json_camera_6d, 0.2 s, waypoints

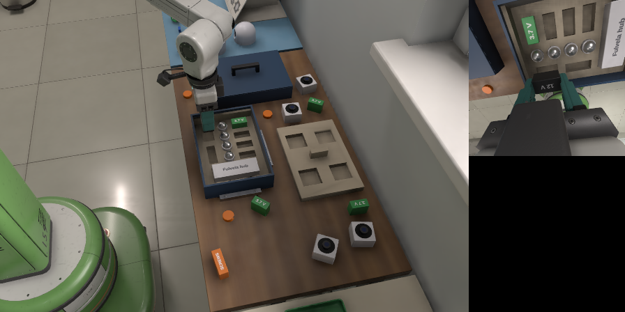R -69 -96 1033, 2 62 79, 20 77 -61, 47. Base. Camera 832, -2 -62 -78
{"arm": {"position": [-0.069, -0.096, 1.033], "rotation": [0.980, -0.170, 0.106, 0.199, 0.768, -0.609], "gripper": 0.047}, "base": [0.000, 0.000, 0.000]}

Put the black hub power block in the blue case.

{"arm": {"position": [-0.070, -0.083, 1.046], "rotation": [0.981, -0.161, 0.111, 0.195, 0.770, -0.608], "gripper": 0.037}, "base": [0.000, 0.000, 0.000]}
